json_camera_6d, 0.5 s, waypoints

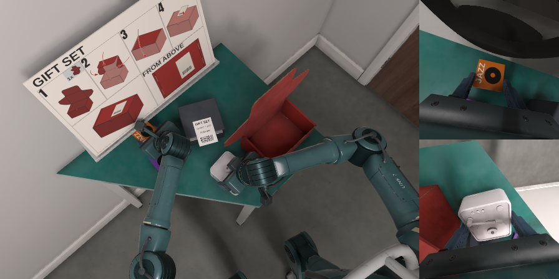R 66 97 1012, -26 10 96, -66 71 -25, 83. L -184 -12 1069, -48 -15 87, 66 -72 24, 61. Base. Camera 1045, -1 -33 -94
{"right": {"position": [0.066, 0.097, 1.012], "rotation": [0.707, 0.698, 0.119, -0.659, 0.710, -0.249], "gripper": 0.083}, "left": {"position": [-0.184, -0.012, 1.069], "rotation": [-0.586, -0.683, -0.437, 0.656, -0.716, 0.240], "gripper": 0.061}, "base": [0.000, 0.000, 0.000]}

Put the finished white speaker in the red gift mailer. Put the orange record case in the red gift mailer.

{"right": {"position": [0.120, 0.096, 0.917], "rotation": [0.525, 0.849, 0.052, -0.828, 0.524, -0.199], "gripper": 0.070}, "left": {"position": [-0.141, 0.054, 0.982], "rotation": [-0.359, -0.856, -0.372, 0.885, -0.439, 0.156], "gripper": 0.052}, "base": [0.000, 0.000, 0.000]}
